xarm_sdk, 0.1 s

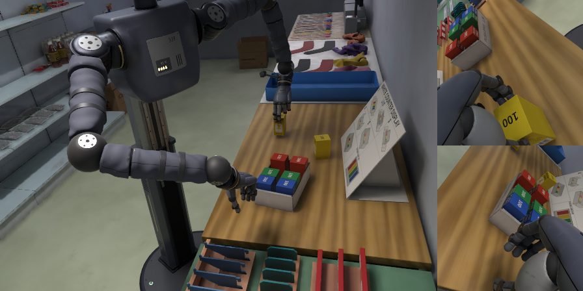R 454 -52 131, 5 7 -100, -36 93 5, 39, tips 15 19 124, 21 74 125, 4 74 125, -12 74 122, -21 38 54. L 125 519 95, 0 0 -100, -48 88 0, 51, tips 16 -12 125, 24 -77 125, 6 -78 126, -10 -40 61, -21 -40 55. Base. Camera 1106 -624 825, -68 54 -49, 67 74 -12
right.set_servo_cartesian([454.4, -52.2, 130.7, 177.2, 3.9, -159.1])
right.set_gripper_position(349)
right.move_thumb(14.9, 19.3, 124.4)
right.move_index(20.7, 73.9, 125.3)
right.move_middle(4.1, 73.5, 125.3)
right.move_ring(-11.9, 74.0, 121.7)
right.move_little(-21.1, 37.6, 54.4)
left.set_servo_cartesian([125.2, 519.1, 95.0, 179.9, 0.0, -151.1])
left.set_gripper_position(451)
left.move_thumb(15.5, -11.5, 124.7)
left.move_index(23.6, -77.4, 125.4)
left.move_middle(6.5, -77.5, 125.6)
left.move_ring(-9.7, -40.2, 61.2)
left.move_little(-20.9, -40.3, 55.4)
base.move(0.0, 0.0, 0.0)

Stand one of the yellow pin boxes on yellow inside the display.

right.set_servo_cartesian([454.2, -52.7, 130.7, 177.2, 4.0, -159.1])
right.move_thumb(14.8, 18.7, 124.4)
right.move_index(20.7, 74.2, 125.3)
right.move_middle(4.2, 73.5, 125.4)
right.move_ring(-12.0, 73.7, 121.8)
right.move_little(-21.1, 37.6, 54.3)
left.set_servo_cartesian([134.3, 510.5, 142.0, 180.0, -0.2, -154.1])
left.set_gripper_position(318)
left.move_thumb(16.2, -23.2, 123.8)
left.move_index(22.9, -70.7, 124.5)
left.move_middle(6.3, -71.0, 124.4)
left.move_ring(-9.7, -40.2, 58.2)
left.move_little(-20.9, -40.2, 53.4)
